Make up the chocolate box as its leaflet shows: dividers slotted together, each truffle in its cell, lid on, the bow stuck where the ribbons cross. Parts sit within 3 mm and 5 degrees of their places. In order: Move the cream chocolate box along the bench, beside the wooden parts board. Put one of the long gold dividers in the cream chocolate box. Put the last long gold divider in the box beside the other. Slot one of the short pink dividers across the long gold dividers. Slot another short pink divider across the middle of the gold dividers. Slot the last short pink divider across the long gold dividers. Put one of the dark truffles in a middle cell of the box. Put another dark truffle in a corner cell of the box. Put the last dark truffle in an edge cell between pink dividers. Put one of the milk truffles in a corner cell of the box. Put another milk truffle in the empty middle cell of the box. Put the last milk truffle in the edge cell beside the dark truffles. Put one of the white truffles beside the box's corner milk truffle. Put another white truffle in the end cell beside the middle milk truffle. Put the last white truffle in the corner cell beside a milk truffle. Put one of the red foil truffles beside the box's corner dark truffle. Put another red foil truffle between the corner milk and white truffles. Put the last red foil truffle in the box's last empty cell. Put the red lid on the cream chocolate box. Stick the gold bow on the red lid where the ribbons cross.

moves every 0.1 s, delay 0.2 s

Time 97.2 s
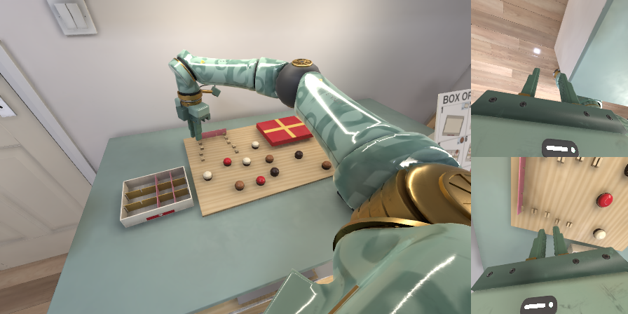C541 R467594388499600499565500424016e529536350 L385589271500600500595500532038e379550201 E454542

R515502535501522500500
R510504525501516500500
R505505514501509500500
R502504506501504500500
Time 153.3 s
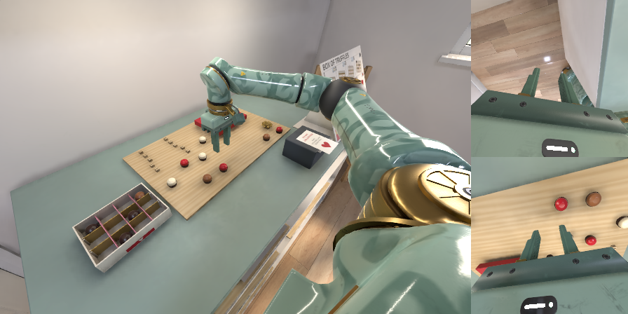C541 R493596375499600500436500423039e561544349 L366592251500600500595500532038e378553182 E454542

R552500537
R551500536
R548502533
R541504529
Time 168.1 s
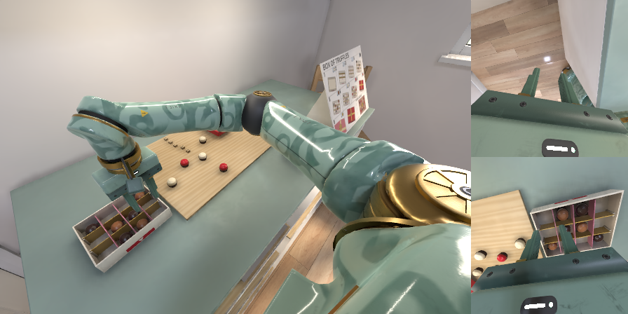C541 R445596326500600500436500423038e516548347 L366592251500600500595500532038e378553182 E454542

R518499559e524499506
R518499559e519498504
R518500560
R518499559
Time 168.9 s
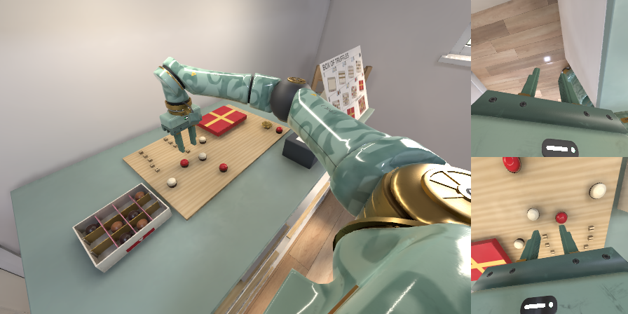C541 R462596378500600499436499423038e528544350 L366592252500600500595500532038e378553182 E454542

R509506534
R505508518
R502508507
hold
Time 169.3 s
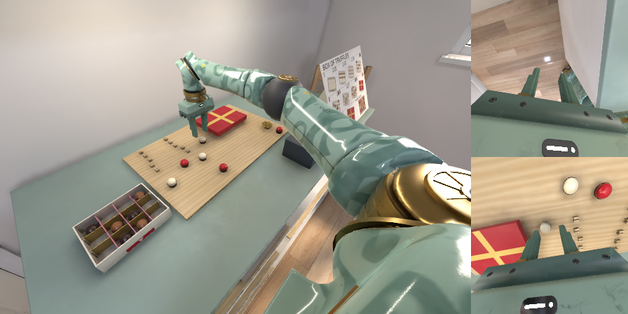C541 R467598396500600499436499423038e522543349 L366592251500600500595500532038e379553182 E454542

hold
R499499499501500500500
hold
hold
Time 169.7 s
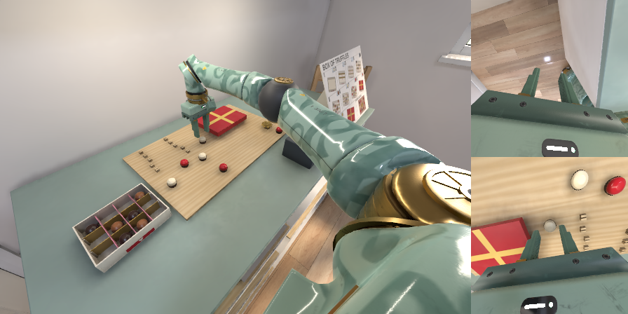C541 R468600397500600500436500423038e522544349 L366592251500600500595500532038e379553182 E454542

hold
R500504500
R499509500
R499510499
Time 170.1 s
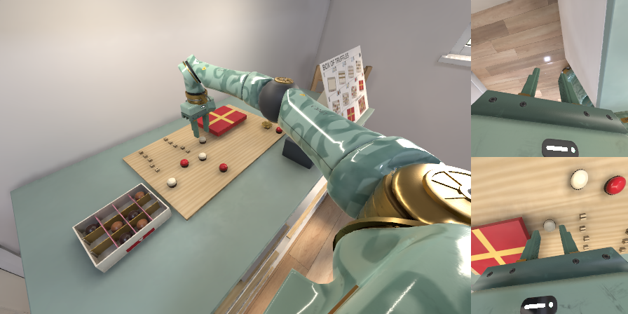C541 R467601397500600500436500423038e521544349 L366592252500600500595500532038e379553182 E454542

R500509499
R501506500
R501504500
R500502499
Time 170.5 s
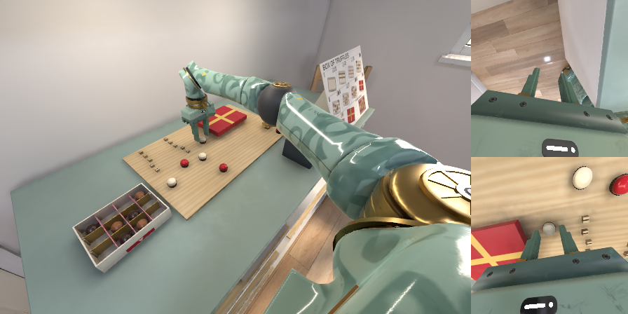C541 R467605397500600500436500423038e521546348 L366592252500600500595500532038e378553182 E454542

hold
hold
hold
R501499500500500500484
hold
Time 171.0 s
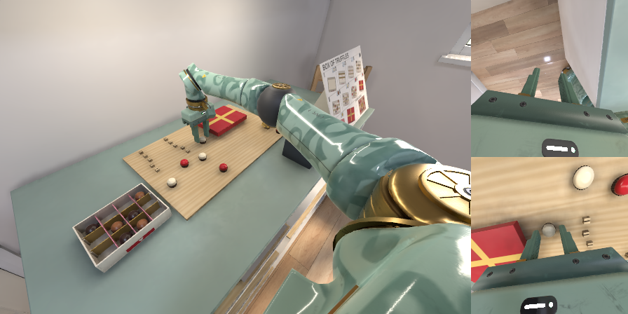C541 R467606397500600500436500423038e521547348 L366592252500600500595500532038e379553182 E454542

hold
hold
R500494499
R500484499
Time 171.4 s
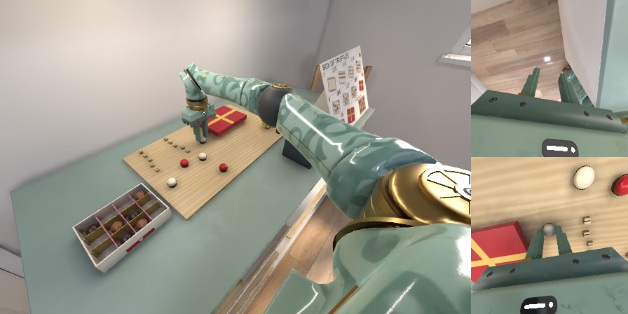C541 R467606397500600500436500423025e521547348 L366592251500600500595500532038e379553182 E454542

R497475493
R491469482
R483473468
R476484456
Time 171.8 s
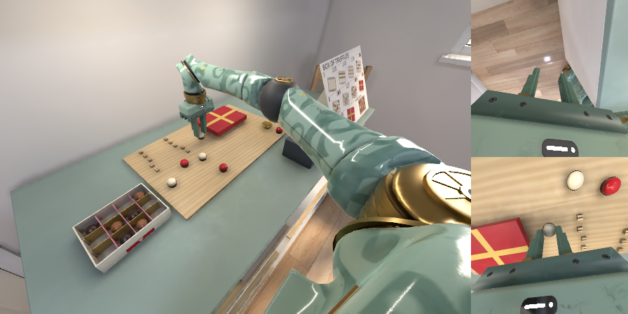C541 R465596393500600500436500423025e523542349 L366592251500600500595500532038e378553182 E454542

R472492449
R471497447
R470499445e484507496
R469500444
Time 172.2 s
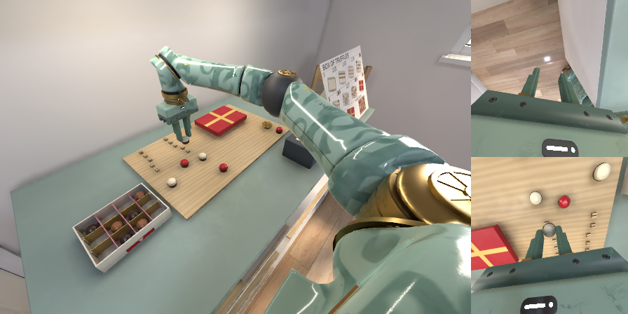C541 R453591373500600501436501423025e521541349 L366592251500600500595500532038e379553182 E454542

R470500446
R470499446
R471500446
R471502446
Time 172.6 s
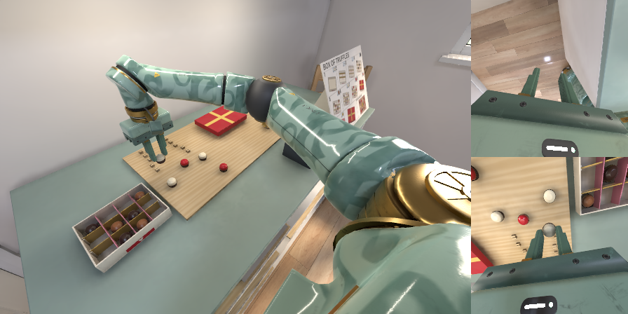C541 R439591349500600501436500423025e511543345 L366591251500600500595500532038e379553182 E454542

R473505452
R477508459
R485510472
R492512485
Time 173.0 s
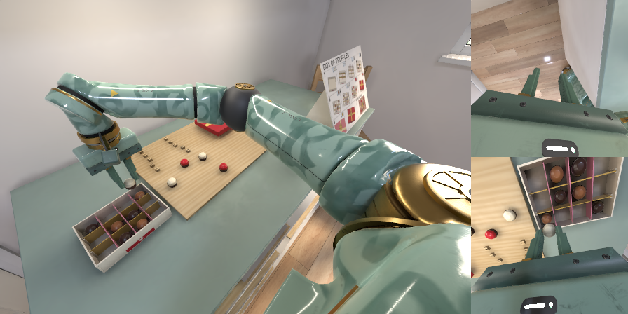C541 R427593328500600500436500423025e498544338 L366592251500600500595500532038e379553182 E454542

R498509495
R500504499500500500500
hold
hold
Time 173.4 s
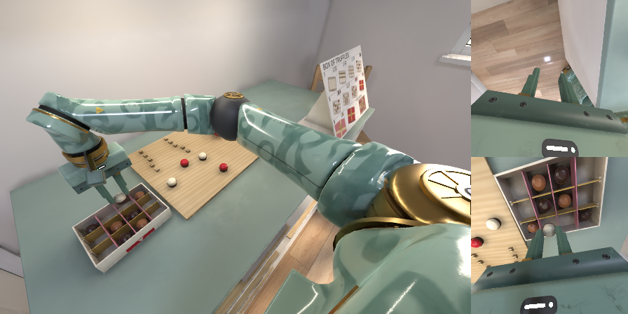C541 R424597324500600500436500424025e496547336 L366592251500600500595500532038e379553182 E454542

hold
hold
R500504500e500507499
R500510500
R500512500
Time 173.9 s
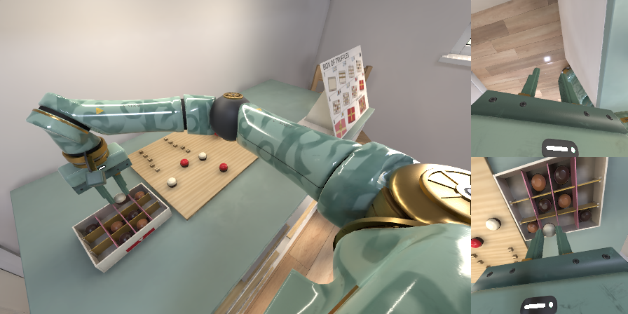C541 R424598325500600500436500423025e496548336 L366592251500600500595500532038e379553182 E454542

R500510500
R500508500
R500505500
hold
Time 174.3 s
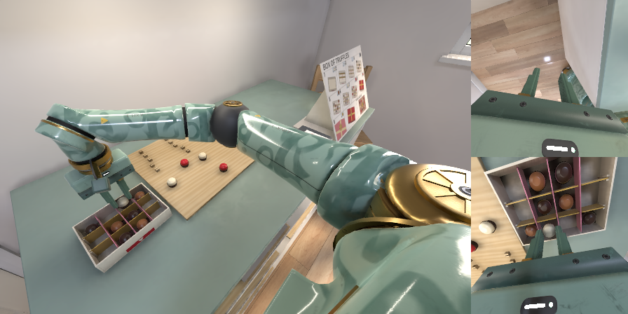C541 R424603325500600500436500423025e496551336 L366592251500600500595500532038e379553182 E454542

hold
hold
R501499499499500500513
hold
R501499500500500500500
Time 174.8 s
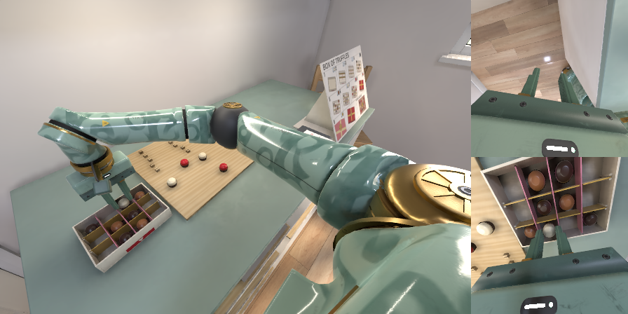C541 R424603325500600500436500423026e496552336 L366592251500600500595500532038e379553182 E454542

hold
R500496500
R501489500500498500500
R506484503500493500500
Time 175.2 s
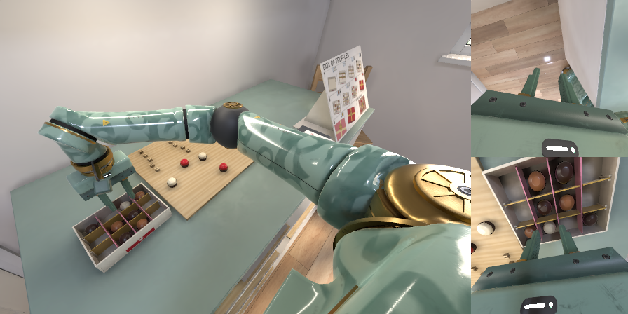C541 R424603325500600500436500423038e496551336 L366592251500600500595500532038e379553182 E454542

R515483510500486500500
R524487517500480500500
R532492523501475500500
R536497526501472500500
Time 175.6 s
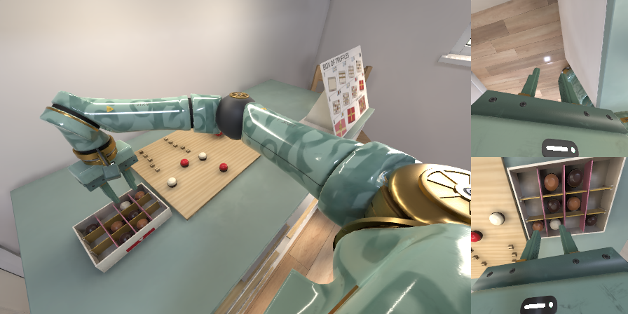C541 R430597329500600500452500412038e502546340 L366592251500600500595500532038e379553182 E454542

R537499527500472500500
R533502524500474499500
R527505520500478499500
R519507513500485500500
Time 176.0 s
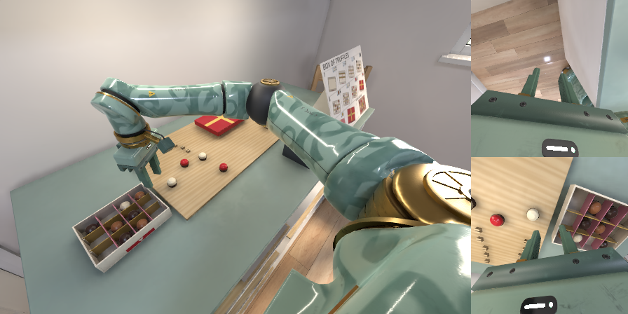C541 R446596340500600500492500400038e518543348 L366592251500600500595500532038e378553182 E454542

R510508507500491500500
R504506502500496499500
R501503501
hold
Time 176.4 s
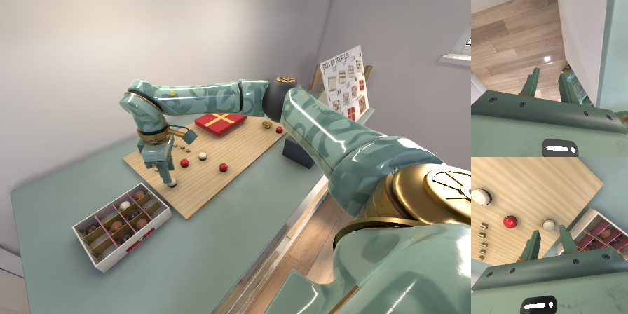C541 R451599344500600500508500400038e523544349 L366592251500600500595500532038e378553182 E454542

hold
hold
hold
R500504499500499501500
R499508499
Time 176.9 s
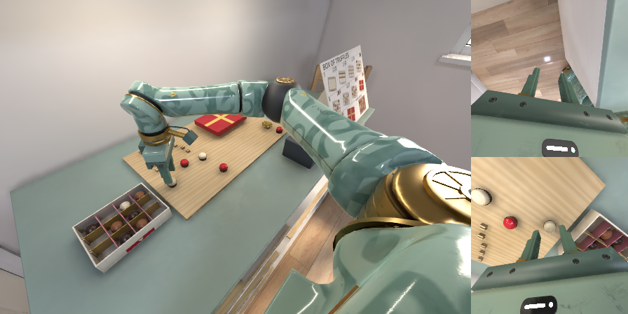C541 R451600344500600500508500400038e523544349 L366592251500600500595500532038e379553182 E454542

R499510500
R500509500
R500507500
R500504500
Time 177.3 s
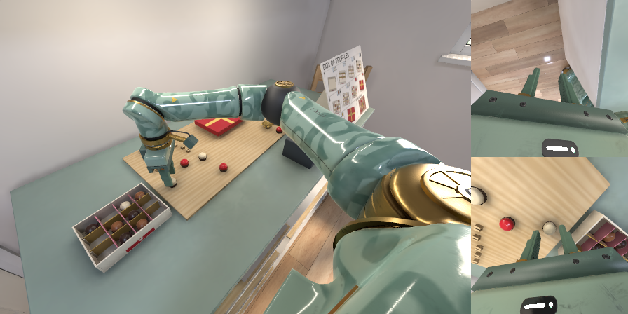C541 R451604344500600500509500400038e523546349 L366592251500600500595500532038e379553182 E454542

hold
hold
hold
R501500500500500500484
hold
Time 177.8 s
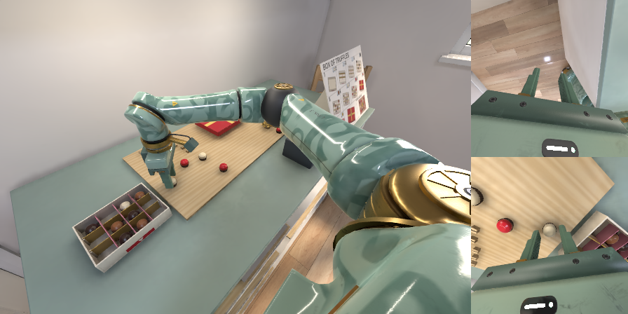C541 R450605344500600500509500400038e523547349 L366592251500600500595500532038e379553182 E454542

hold
R500499499
R500494499
R501485499
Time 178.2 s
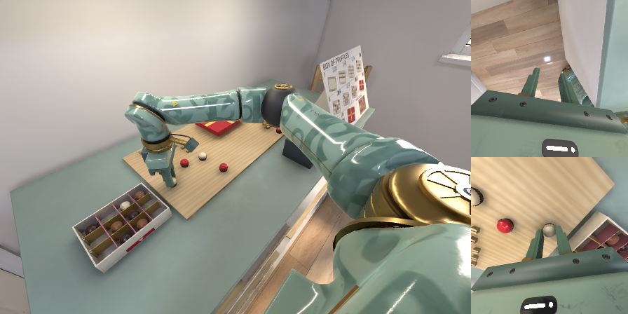C541 R450605344500600500509500400025e523547349 L366592251500600500595500532038e379553182 E454542

R498477495501496500500
R491471486501489500500
R482472473500483500500
R473481461500480500500e466491488
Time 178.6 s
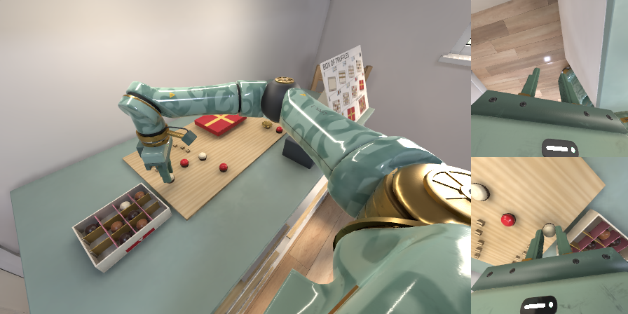C541 R449596341499600501517501401025e521542348 L366592251500600500595500532038e378553182 E454542

R468492455500479499500
R466497452500478500500
R467499452500478500500
R467501453500478500500
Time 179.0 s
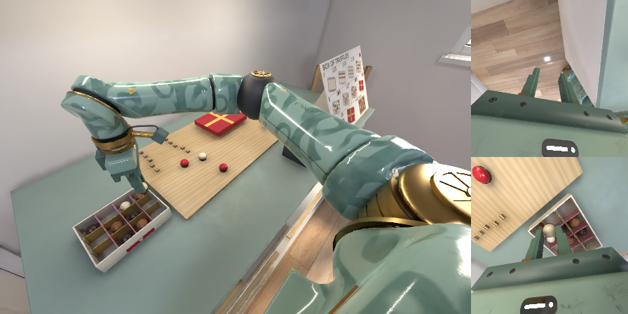C541 R435592323500600500547500412025e504539342 L366592252500600500595500532038e379553182 E454542

R470505458500480500500
R476509466500483501500
R484511476499487501500
R492512488500493501500
